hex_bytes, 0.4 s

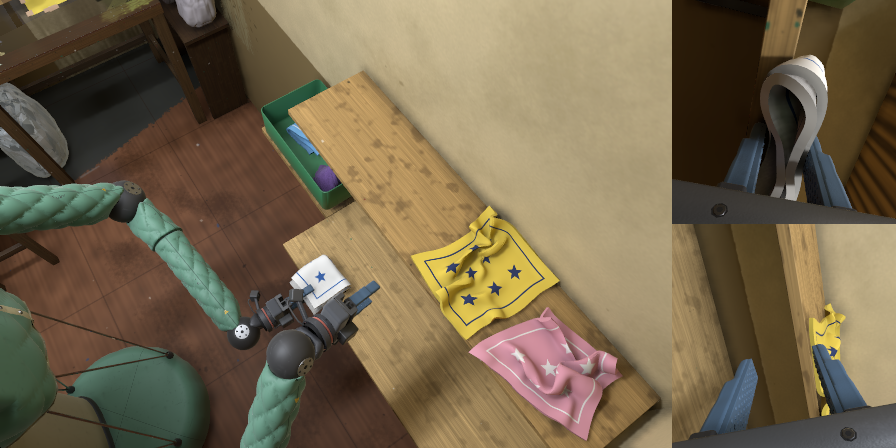R 50 956 300, 71 31 63, 23 -95 21, 50. L -96 1291 414, 83 1 55, 1 -100 0, 31. Base. Camera 2079, -2 90 43, 100 2 0

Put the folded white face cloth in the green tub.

8008008008008008008BB80281D807800800800C2E800800800
